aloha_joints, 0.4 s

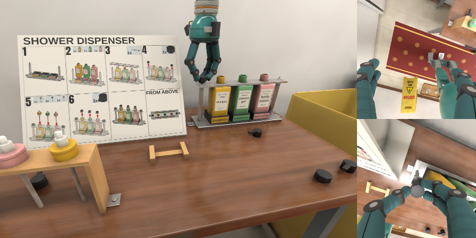R joints 89 57 -76 62 -85 87 -75, 588 -320 162, 1 0 -100, 15 -99 0, 18, tips 0 -18 145, 12 16 146, -12 18 146. L joints 65 93 -21 111 -69 115 -47, 343 380 352, 0 0 -100, 0 -100 0, 126, tips 0 75 145, 12 -74 147, -12 -74 147. Torso joints 480. Base. Head -27 27. Camera 189 -41 264, 79 -40 -45, -45 -89 0
[1.130, 1.624, -0.370, 1.939, -1.198, 2.015, -0.822, 1.00, 0.000, 0.075, 0.145, 0.012, -0.074, 0.147, -0.012, -0.074, 0.147, 1.554, 1.000, -1.319, 1.088, -1.478, 1.511, -1.307, 0.14, 0.000, -0.018, 0.145, 0.012, 0.016, 0.146, -0.012, 0.018, 0.146, 0.480, 0.000, 0.000, 0.000, -0.471, 0.472]

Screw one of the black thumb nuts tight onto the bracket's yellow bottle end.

[1.132, 1.625, -0.369, 1.938, -1.197, 2.016, -0.822, 1.00, 0.000, 0.075, 0.145, 0.012, -0.074, 0.147, -0.012, -0.074, 0.147, 1.556, 1.001, -1.328, 1.080, -1.467, 1.506, -0.401, 0.03, 0.000, -0.003, 0.139, 0.012, 0.004, 0.142, -0.012, 0.007, 0.142, 0.480, 0.000, 0.000, 0.000, -0.471, 0.472]
